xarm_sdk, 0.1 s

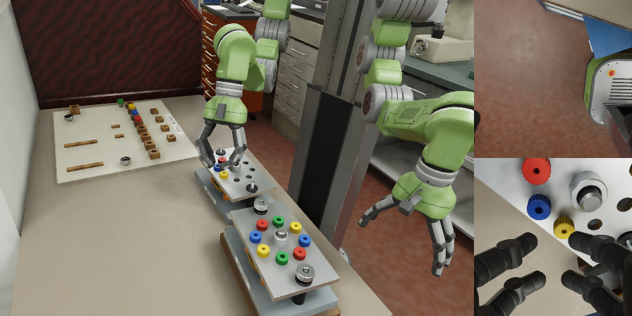R 529 103 113, 28 21 -94, -59 81 0, 25, tips 18 -20 146, 18 21 147, -18 15 145, -18 -14 145. L 358 468 72, 0 0 -100, 0 -100 0, 126, tips 18 74 147, 18 -74 147, -18 -74 147, -18 74 147. Base. Camera 914 590 520, -57 -63 -53, -77 64 7
right.set_servo_cartesian([529.2, 103.4, 113.2, 179.9, 20.3, -143.7])
right.set_gripper_position(166)
right.move_thumb(18.4, -19.9, 146.3)
right.move_index(18.4, 20.8, 146.7)
right.move_middle(-18.4, 14.6, 144.7)
right.move_ring(-18.4, -14.4, 144.6)
left.set_servo_cartesian([358.0, 467.9, 72.1, 179.8, 0.1, 0.0])
left.set_gripper_position(850)
left.move_thumb(18.4, 74.0, 146.6)
left.move_index(18.4, -74.1, 146.5)
left.move_middle(-18.4, -74.1, 146.5)
left.move_ring(-18.4, 74.1, 146.5)
base.move(0.0, 0.0, 0.0)

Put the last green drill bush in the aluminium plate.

right.set_servo_cartesian([528.3, 57.8, 121.4, 179.9, 20.3, -147.2])
right.set_gripper_position(193)
right.move_thumb(18.4, -22.9, 146.3)
right.move_index(18.4, 22.8, 146.7)
right.move_middle(-18.4, 22.6, 146.7)
right.move_ring(-18.4, -22.4, 146.5)
left.set_servo_cartesian([357.7, 467.3, 72.5, 179.9, 0.1, 0.0])
